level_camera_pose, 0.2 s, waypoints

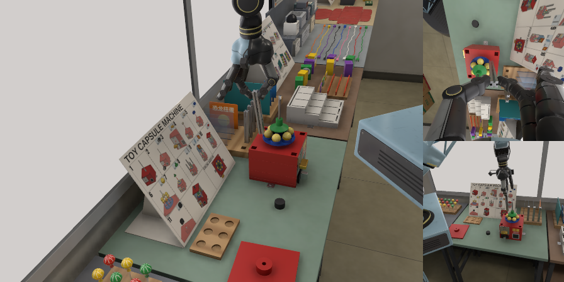R 99 476 1045, 7 99 8, -93 4 37, 9, tips 0 -17 175, 30 102 174, 0 15 177, -30 96 176. Camera 785, -3 52 85, 100 7 0
R525619511507599508407504537009t500500500i500500500m500500500r500500500

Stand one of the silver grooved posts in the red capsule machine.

R542621496516598510408511539000t500523488i500506495m500463479r500499500
